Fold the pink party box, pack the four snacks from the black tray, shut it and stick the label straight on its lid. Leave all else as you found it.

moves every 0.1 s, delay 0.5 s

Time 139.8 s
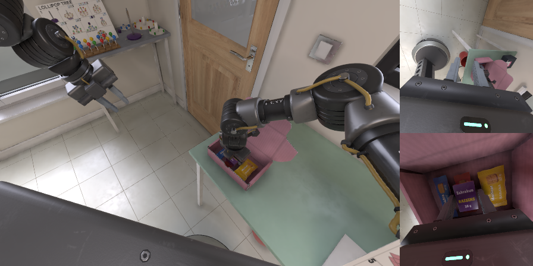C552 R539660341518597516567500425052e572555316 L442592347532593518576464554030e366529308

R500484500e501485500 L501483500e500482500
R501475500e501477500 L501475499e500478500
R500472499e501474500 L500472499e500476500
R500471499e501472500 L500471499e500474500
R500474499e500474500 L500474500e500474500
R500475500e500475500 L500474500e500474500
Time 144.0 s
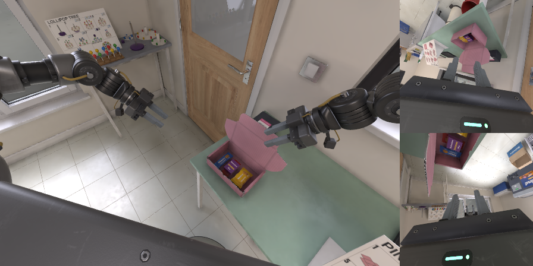C552 R554611331435575514479500402036e643551278 L469621357574564478521510597036e379553325

hold
hold
L500499499
B500500506
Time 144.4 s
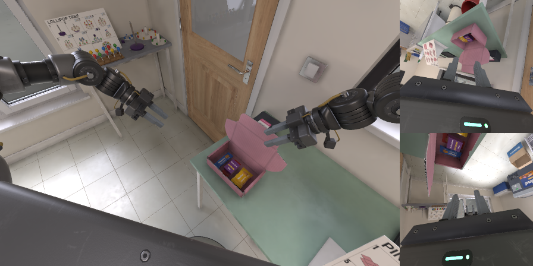C552 R554611331435575514479500402036e643551278 L469621357574564478521510597036e378553325

B500500515
B500500528
B500500539
R497499500500499500500 L497500500 B500500550
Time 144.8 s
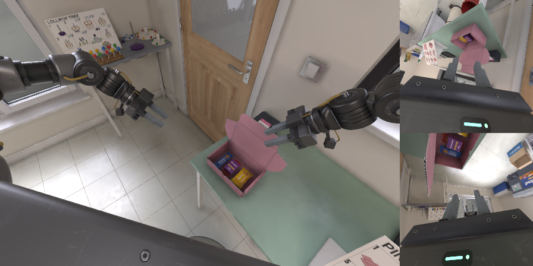C552 R554611331435575514479500402036e643551278 L469622357574564478521510597036e379553325

R497499500 B500500559
B500500567
R499500500 L499500499 B500500573
R499500500 B500500577
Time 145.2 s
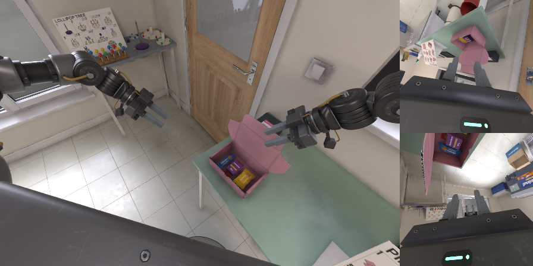C552 R554611331435574514479500402036e643551278 L468621357573564478521510597036e378553325

B500500581
B500500584
B500500584
B500500582
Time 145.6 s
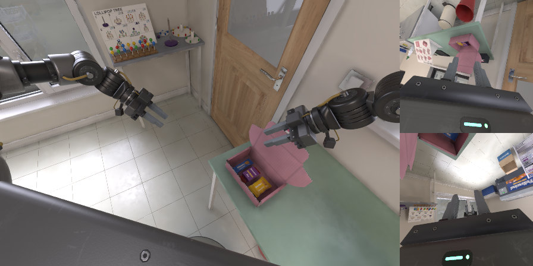C552 R553611331434574513480500402036e643551278 L468622357574564478521510597036e378553325

B500500579
B500500574
B500500568
B500500560
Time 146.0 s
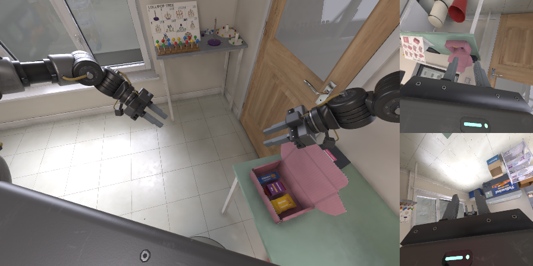C552 R553611332434574513480500402036e643551278 L468622357574564478521510597036e378553325

B500500551
B500500541
R502500499 L502500500 B500500530
B500500519
